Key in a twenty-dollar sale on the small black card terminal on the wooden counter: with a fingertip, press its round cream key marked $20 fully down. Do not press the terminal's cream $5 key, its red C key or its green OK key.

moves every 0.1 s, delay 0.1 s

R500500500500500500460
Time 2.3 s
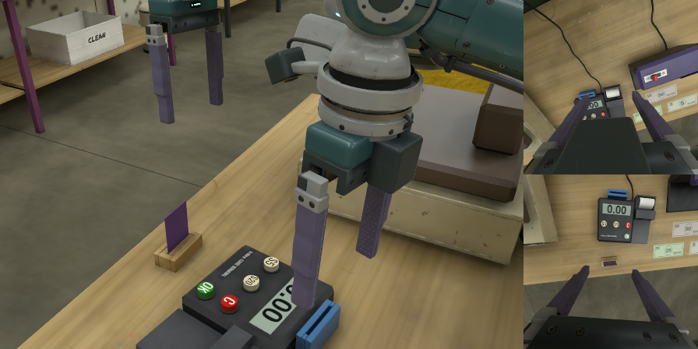C531 R476572408502599489437493423080e481524469 L514576333495600500430497428080e570532329

R503504496498503499460
R508512490496508497460
R514521484493512495460
R518528479491515494460
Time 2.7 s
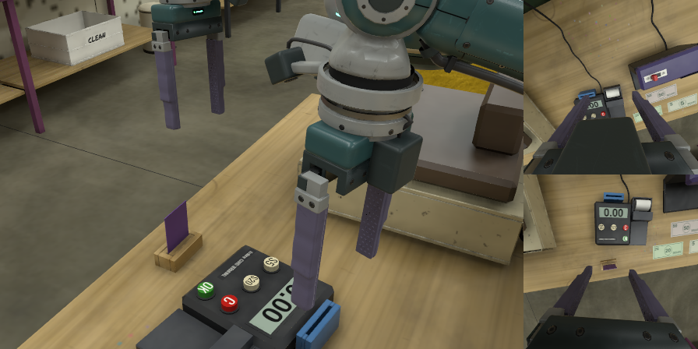C531 R478575406504599486432492427064e481526469 L514576333495600500430497428080e570532329

R519532477490516494460
R519534477490517494460
R518534478490517494460
R517535479490517494467
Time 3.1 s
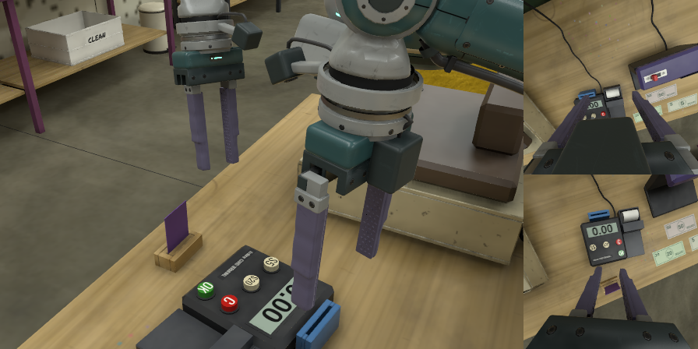C531 R485588397507596472417490446028e481535469 L514576333495600500430497428080e570532329

R516536480490517493500
R514537481490516494500
R512538483490516494500
R511539485490517494500
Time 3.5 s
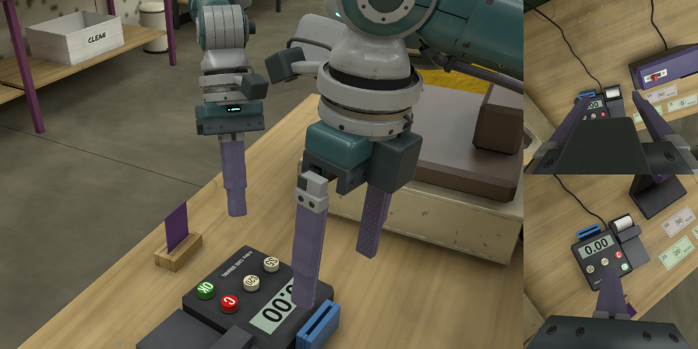C531 R491603389507590458406492468000e483547469 L514576333495600500430497428080e570532329

R508537487490517494500
R506533490490517494500
R503526493492515495500
R502519496494511496500
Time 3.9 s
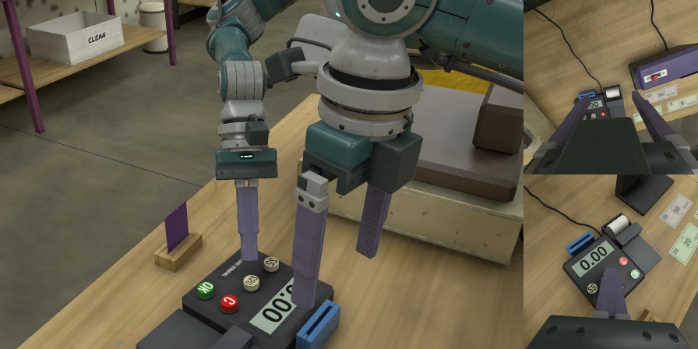C531 R495617384503583445400498491000e489559471 L514576333495600500430497428080e570532329

R500510498496507498500
hold
R499501500
hold
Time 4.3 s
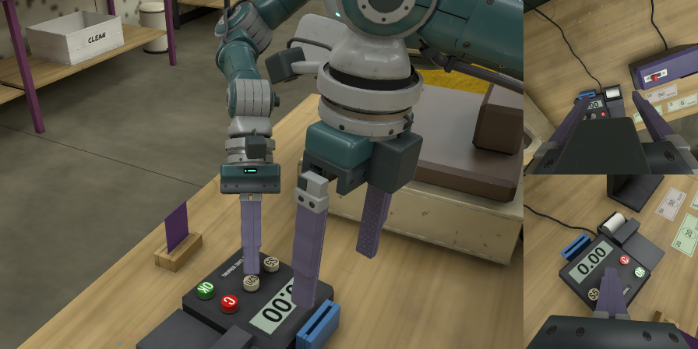C531 R495621383500581441400500500000e492565473 L514576333495600500430497428080e570532329

hold
R501504500
R501507500
R501509500
R500509500
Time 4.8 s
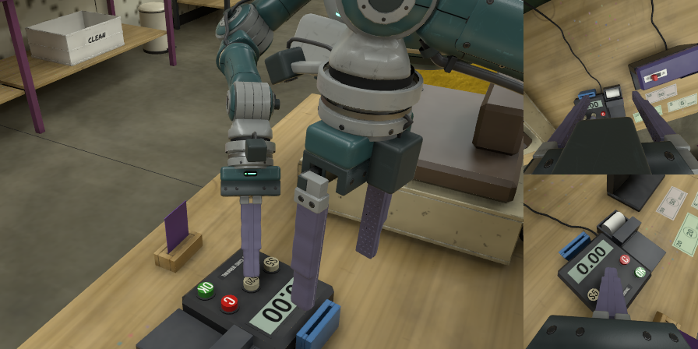C531 R495622383500581441400500500000e492565473 L514576333495600500430497428080e570532329

R500508500
R499506500
R499504500
hold
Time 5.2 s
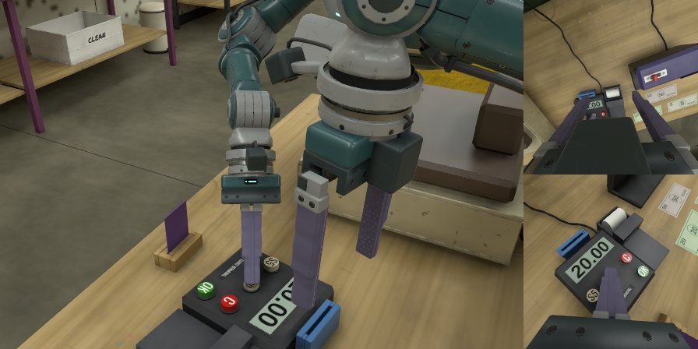C531 R495625383500580441400500500000e493566473 L514576333495600500430497428080e570532329

hold
R500492500500500500540
R499479501500500500540
R497465503500500500540
R495457505500500500540
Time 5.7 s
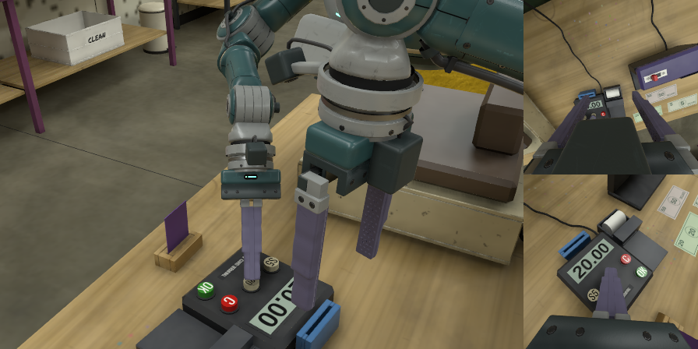C531 R495622383501580440400500499000e492565473 L514576333495600500430497428080e570532329

R492454508500500500540
R491457510500500500540
R491465510500500500540
R493474508500500500540
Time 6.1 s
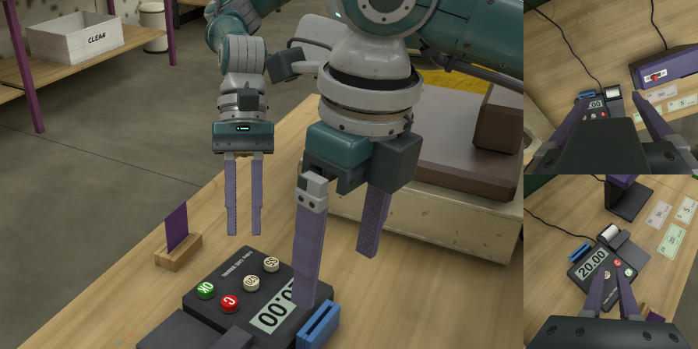C531 R492604386500580440400500500024e487558477 L514576333495600500430497428080e570532329

R495485505501500500540
R498494502500499500537
hold
R500501500500500500500
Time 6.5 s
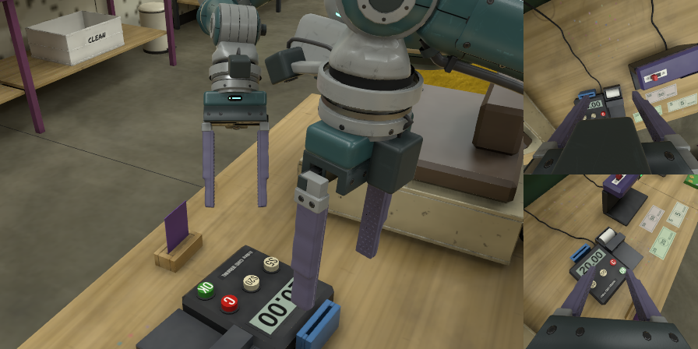C531 R490597388500580441400500499060e484554479 L514576333495600500430497428080e570532329

hold
hold
hold
hold
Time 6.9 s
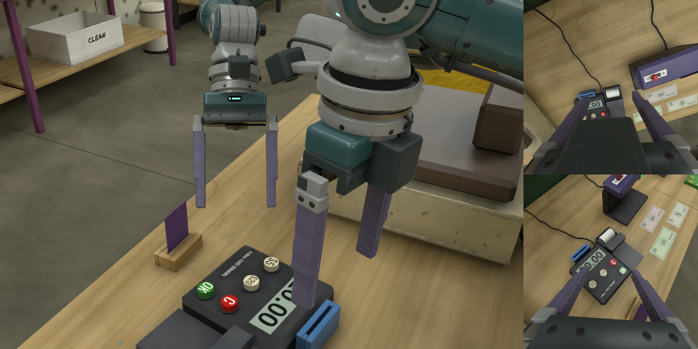C531 R490597388500580441400500499079e485554479 L514576333495600500430497428080e570532329

hold
hold
hold
hold
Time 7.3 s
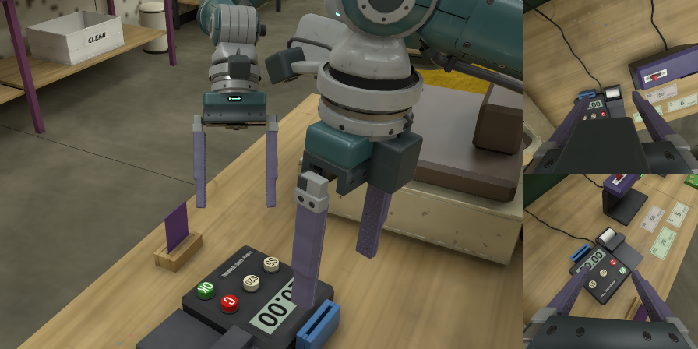C531 R490597388500581441400500499079e485554479 L514576333495600500430497428080e570532329

hold
hold
hold
hold
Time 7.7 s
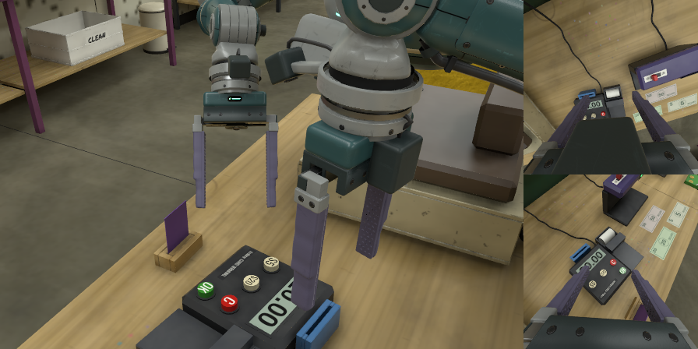C531 R490597388500580441400500499079e485554479 L514576333495600500430497428080e570532329

done
